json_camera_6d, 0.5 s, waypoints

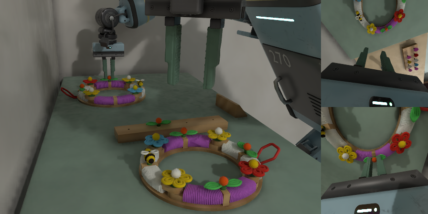R -194 -119 1085, -2 95 32, -96 7 -26, 14. L 39 -39 368, -3 94 34, 93 15 -34, 36. Base. Camera 305, 2 -94 -33
{"right": {"position": [-0.194, -0.119, 1.085], "rotation": [0.268, 0.315, -0.910, -0.963, 0.066, -0.261], "gripper": 0.014}, "left": {"position": [0.039, -0.039, 0.368], "rotation": [0.372, -0.303, 0.878, 0.928, 0.148, -0.342], "gripper": 0.036}, "base": [0.000, 0.000, 0.000]}

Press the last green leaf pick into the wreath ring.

{"right": {"position": [-0.194, -0.129, 1.081], "rotation": [0.270, 0.323, -0.907, -0.963, 0.067, -0.262], "gripper": 0.029}, "left": {"position": [0.039, -0.039, 0.368], "rotation": [0.372, -0.304, 0.877, 0.928, 0.147, -0.342], "gripper": 0.036}, "base": [0.000, 0.000, 0.000]}
